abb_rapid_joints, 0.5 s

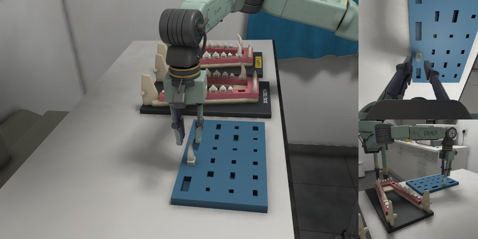R joints 9 107 -92 84 -73 90 -13, 704 316 102, 0 0 -100, -100 4 0, 28. Torso joints 618. Camera 599 960 538, 16 -84 -52, -99 -15 -7
MoveAbsJ [9.2,106.7,-92.2,83.5,-73.2,89.9,-13.5], vmax, fine, tool0;
g_MoveTo 27.5;
Set_torso [618.5];

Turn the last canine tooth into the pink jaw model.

MoveAbsJ [9.3,103.0,-95.5,85.5,-76.6,85.8,-12.4], vmax, fine, tool0;
